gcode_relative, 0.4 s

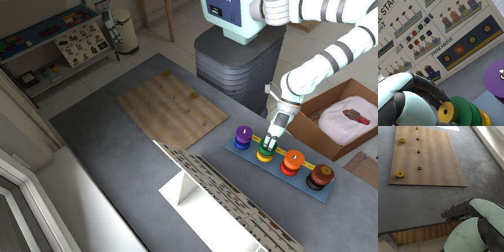R 423 -366 901, -45 -3 -89, 64 69 -34, 81, tips 13 -10 103, 18 89 104, 3 90 105. L 428 470 849, -1 0 -100, -95 -30 1, 25, tips 12 -20 105, 20 -59 106, 6 -58 105. Base. Camera 873 618 1500, -38 -47 -80, -72 70 -7

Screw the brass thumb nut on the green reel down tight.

T2 G91 G1 X0.3 Y-0.3 Z0.1 A0.0 B-0.2 C43.1 S34.2
T2 M100 (thumb) 0.0 3.0 -0.1
T2 M100 (index) -0.1 -2.8 0.0
T2 M100 (middle) 0.1 -5.6 0.2
